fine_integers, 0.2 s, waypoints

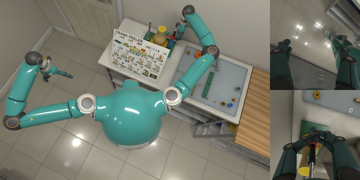R 538 -401 182, 0 -2 -100, -98 22 0, 10, tips 0 -14 144, 12 13 146, -12 12 145. L 230 430 277, 0 0 -100, 0 -100 0, 126, tips 0 75 145, 12 -74 147, -12 -74 147. Base. Camera -157 -10 1131, 30 -3 -95, -9 -100 0
53782,-40081,18235,19582,-24420,166,979,0,-1443,14436,1151,1301,14590,-1152,1192,14533,23038,43049,27725,31407,1,-28,12610,0,7514,14544,1152,-7404,14655,-1151,-7404,14655,0,0,0

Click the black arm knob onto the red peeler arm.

53772,-39976,16724,19555,-24337,79,0,0,1339,12852,1151,-1104,13491,-1151,-914,13550,23176,43019,27765,31411,1,-27,12610,0,7514,14544,1152,-7404,14655,-1152,-7404,14655,11,10,2
